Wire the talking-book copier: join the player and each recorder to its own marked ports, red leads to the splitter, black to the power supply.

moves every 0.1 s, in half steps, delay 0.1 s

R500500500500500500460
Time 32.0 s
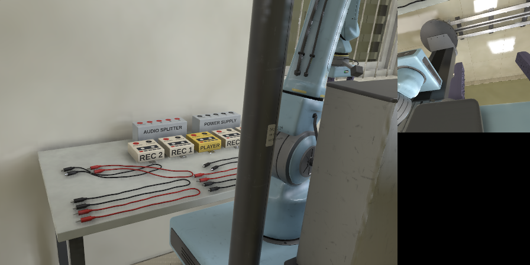C520 R603556501500600501587499549072e570470434

R494502503498502499460
R485508507495508497460
R470516513491516495460
R453522520485524494469
R435530526479530493500
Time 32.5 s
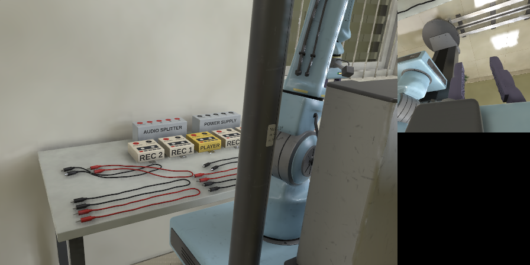C520 R598559503503600496591499541030e570471437

R423538533474538493500
R416540536473542492500
R414540537472542494500
R412540536470542497500
R411542538470544500500
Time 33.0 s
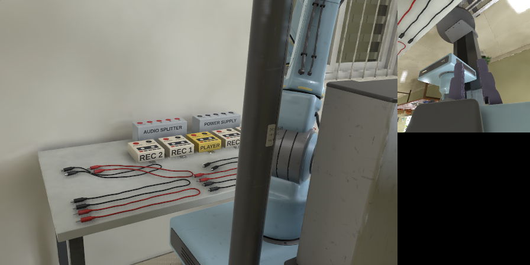C520 R576569512502595470600500506020e570477455

R411540538471542502500
R409538537470542504500
R410538540471542507500e497562580
R407540540472544510500
R410540540473544512500
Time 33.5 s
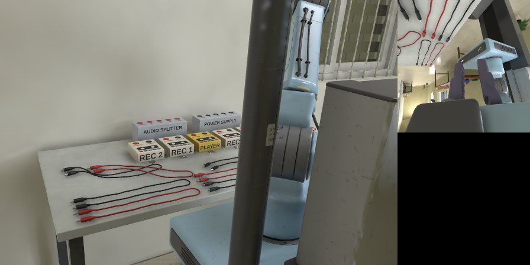C520 R549581524478582447593500462020e568496483

R407538540473542515500
R414534540478540515500
R427528533483534514500
R445522525487526511500
R464516519492518507500
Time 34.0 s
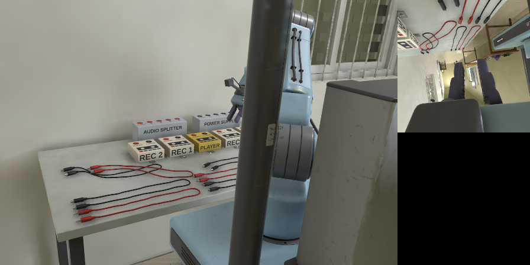C520 R529589533453567443576499435020e565508494

R483508511497510505500
R494502503
hold
R500500500500500500500
R500500500
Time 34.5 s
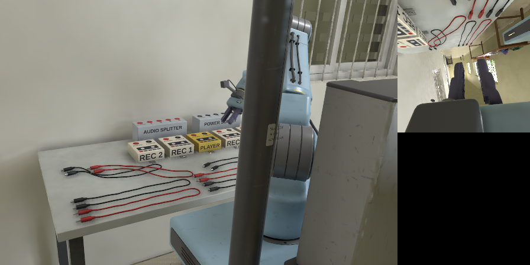C520 R526590535447564445572500431020e564512497

R498510495
R495526488500498500500
R489556478500496500500
R483584465500492500500
R480600457500492500500e495542525
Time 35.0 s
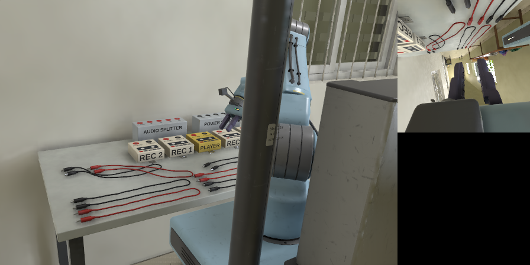C520 R524599532448564443574500432020e564514498

R478604456500492500500
R483598461500494500500
R484580471
R489554483503498499500
R493530492
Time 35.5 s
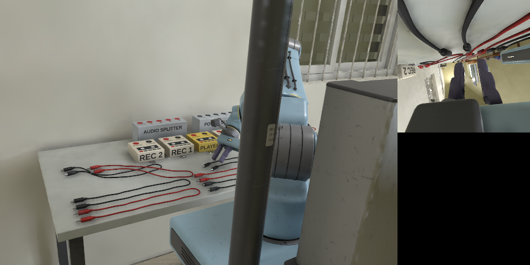C520 R519624522451564440577500437020e562526505

R499512497500500500500
R501504498
hold
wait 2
R500502500
R500506500
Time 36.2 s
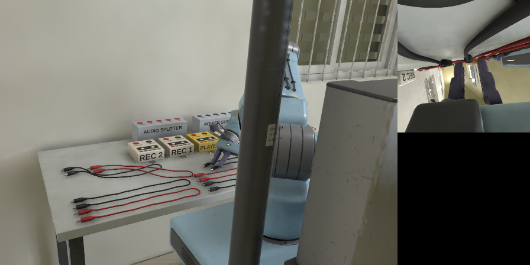C520 R518627521452564441577500437020e561529506

R500508500
R500508500
R500506500
R500506500
R500506500
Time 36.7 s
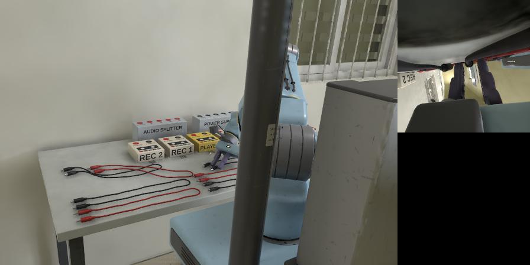C520 R518628521452564441577500437020e561530507

R500506500
R500500500
hold
hold
hold
hold
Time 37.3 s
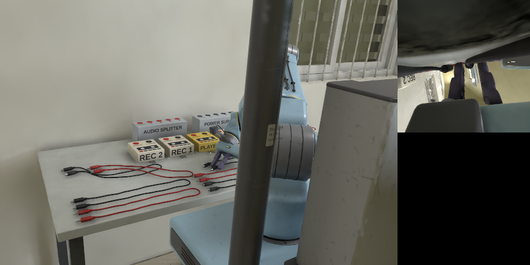C520 R518629521452564441577500437020e561530507

hold
R500500500500500500480
hold
hold
hold
hold
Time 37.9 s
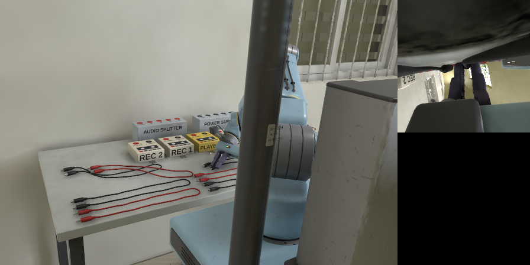C520 R518629521452564441577500437010e561530507

hold
R499498502
R499490502
R501478503501498498500
R504464509504496497500
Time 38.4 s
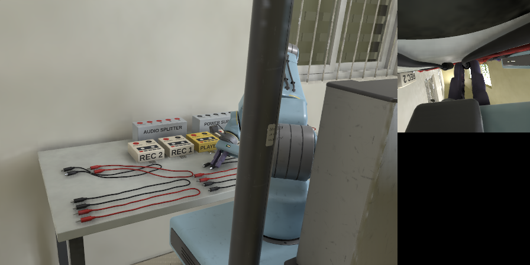C520 R518627521452564441578500437010e561530507

R507450517507494495500
R510438528515488490500
R515432540522482485500
R519432554531478481500
R521438562536474481500
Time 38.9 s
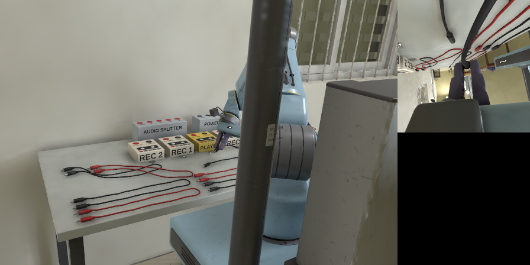C520 R522610530467578447585500448010e555515500

R521440571540472481500
R522446576540474481500
R523448579541474484500
R522450580542472486500
R523454583543472487500
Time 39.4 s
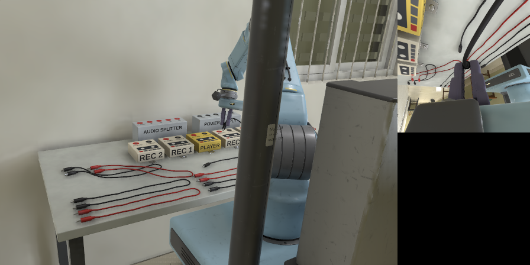C520 R528596549490596472595501469010e549507495

R523464588544472490500
R523476590545474493500
R523486595546474495500
R523494599547472498500
R521502598545472502500
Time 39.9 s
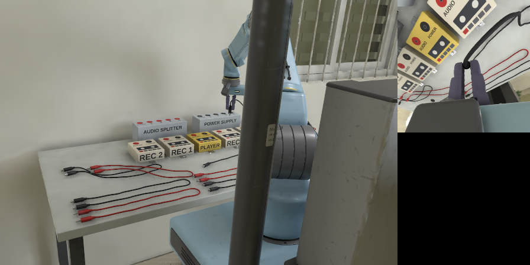C520 R534588576500599517600500498010e548505494

R519510590544474503500
R513524580545474506500
R507540566544474508500
R504556548541476509500
R497568530535480508500
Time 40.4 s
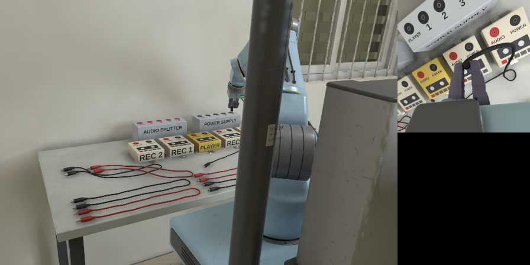C520 R538595596488585552597500522010e558513499

R495570518526486507500
R495564509515492506500
R499550502507496504500
R500530500
R500516500
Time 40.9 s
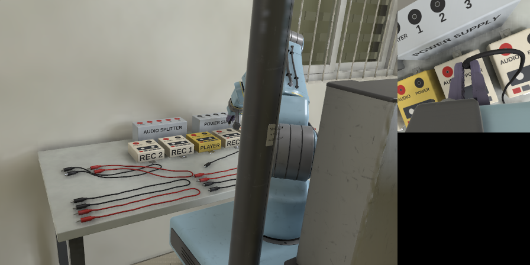C520 R537609598481577562595500530010e562521503

hold
hold
hold
R500502500
R502506501
R501510503
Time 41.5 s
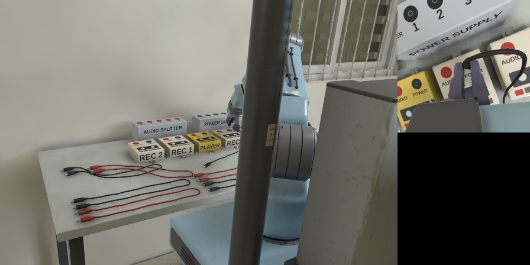C520 R537610598481577561595500530010e562522503

R501510503
R502510501
R502510501
R500510500
R500510500
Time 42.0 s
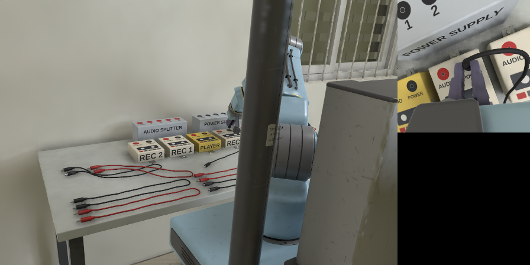C520 R538613599481577562595500530010e562525504

R500512500
R500516500
R500518500
R500520500
R500524500
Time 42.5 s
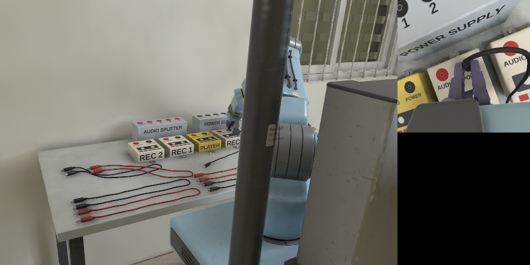C520 R537614599481576562595499530010e562525505

R500528500
R500530500
R500530500
R500532500
R501504503500500500500
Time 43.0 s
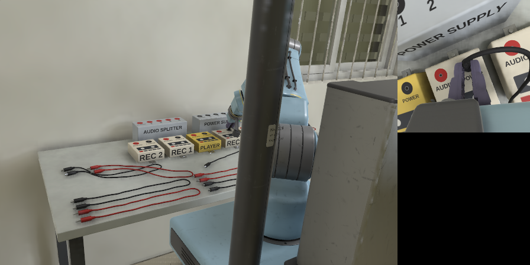C520 R537616599481575563595499530010e561526505

R499504502496500500500
hold
hold
R500504500500500500500
hold
R500504500500500500510
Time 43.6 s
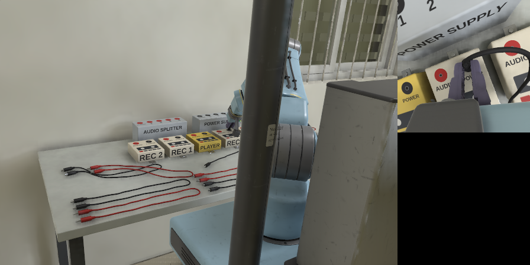C520 R537616599481576562595499530010e561526505

R500504500497500501500
hold
hold
hold
R502496496
R502492492
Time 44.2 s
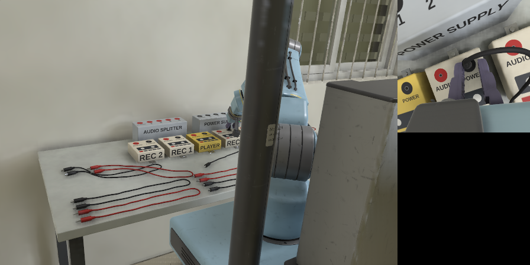C520 R537616599481576562595500530021e562526505

R503476486498500499500
R504460480496502498500
R506438472492506498500
R505418466486510497500
R497414460478514495500
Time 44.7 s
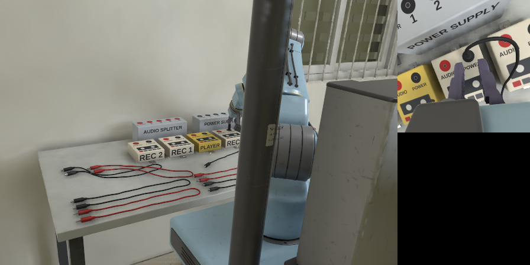C520 R538607594483578560596500528021e561517501

R480424453472516494500
R458448440469518494500
R436470429467520493500
R419488419466522495500
R408500413465522497500
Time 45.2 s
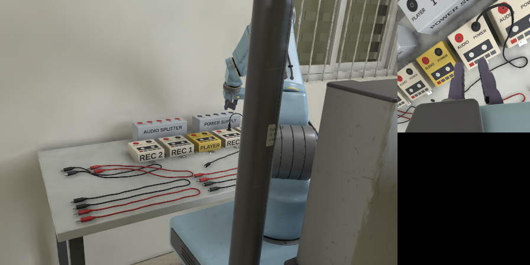C520 R528590578496592538599500511021e544500489

R404506409465520497500
R403506410464520499500
R401506409463520500500e449500488
R402506408465522501500e455504491
R403506410467522502500
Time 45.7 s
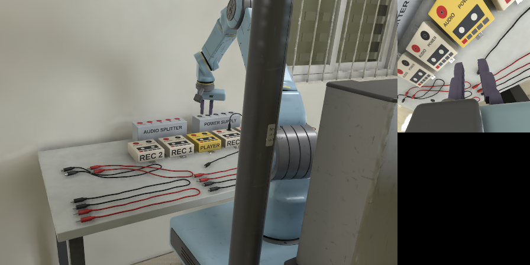C520 R503591554500600508600501491021e528499485

R400504408466520504500
R400504411465520506500
R399504410466520509500
R400504411467520510500
R400502411466520511500
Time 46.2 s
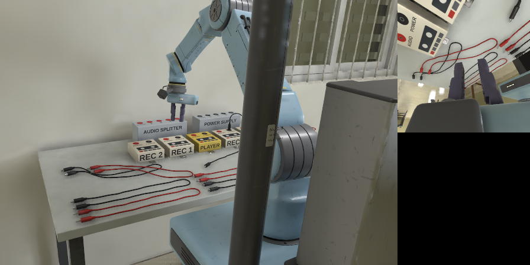C520 R479592533494598481596500473021e519500483

R400502411466520511500
R402502412468520512500
R399500413469522515500
R398500412469522515500e478518506
R399500413470520518500
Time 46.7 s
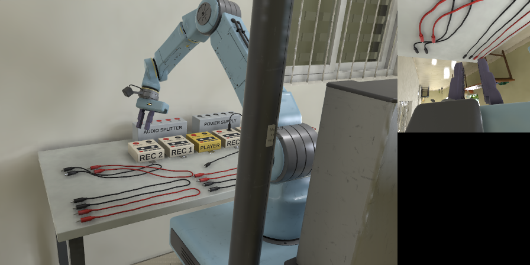C520 R452592509477587456589501455021e511504483

R400500416472520519500
R408500422473520517500
R418500432476518514500
R440500451484512512500
R459500466490508510500
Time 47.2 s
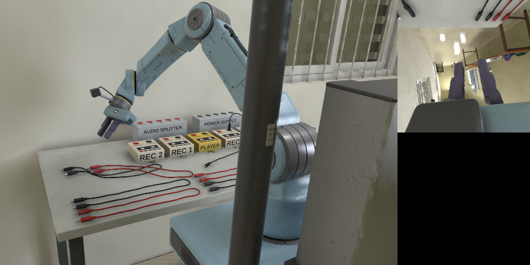C520 R426592488456569442580500440021e505509483

R477500483
hold
hold
hold
B500499500
B500494500
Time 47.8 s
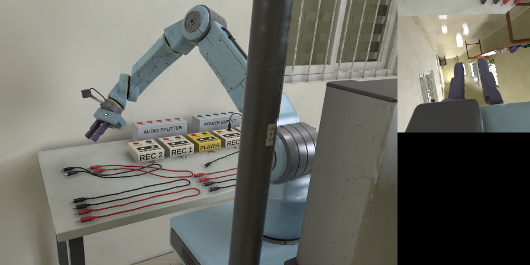C520 R421592484451564440578501437021e503510484

B500487500
R502500501 B500478500
B500469501
B500461501
B500454501
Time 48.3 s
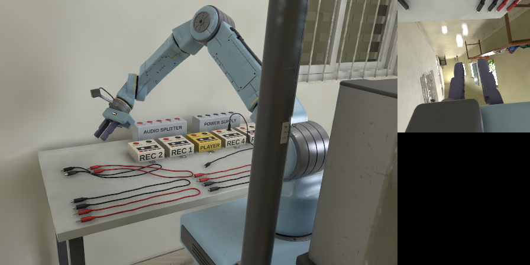C520 R430592489451564440578501437021e515510490

B499448501
B499443501
B500438501
B500436501
B499434502
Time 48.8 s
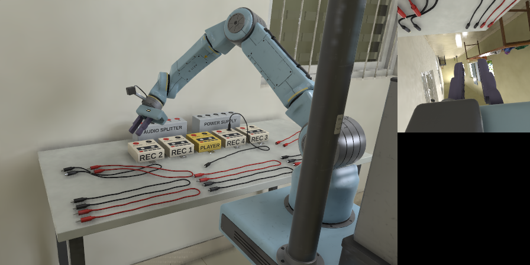C520 R456592503452564440578501437021e542510505

B499432502
B500431501
B500434501
B499435501
B499439501
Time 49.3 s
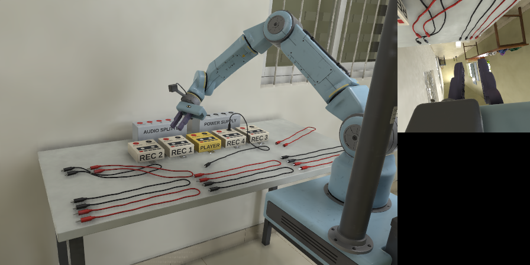C520 R488592520452564440578501438021e573510523

B499443501
B499448501
B499454501
B499462501
B500469501
